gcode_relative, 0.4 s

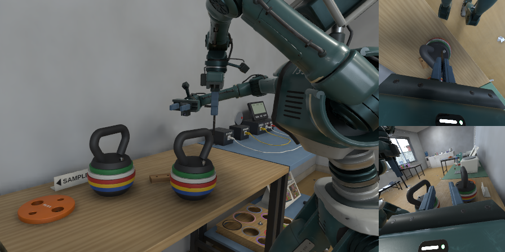R 476 -326 264, 25 97 -1, 97 -25 0, 34. L 323 -103 291, 0 -4 -100, 4 100 -4, 6. Base. Camera 304 751 412, 11 -97 -20, -99 -12 3

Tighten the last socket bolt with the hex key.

T2 G91 G1 X-11.7 Y18.9 Z-41.5 A0.3 B0.2 C37.9 S0.0
